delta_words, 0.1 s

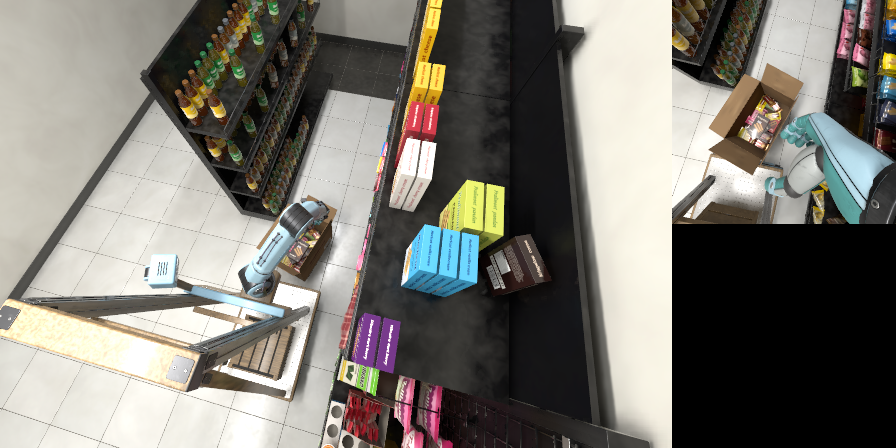R -169 1483 639, -52 78 -35, 34 57 75, 64, tips 15 7 124, 21 86 125, 4 86 125, -12 87 122, -28 89 109. Camera 2352, -1 92 40, 100 1 0

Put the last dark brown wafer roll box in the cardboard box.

R up 25 open 1t500501500i500500500m500500500r500500500l500501500
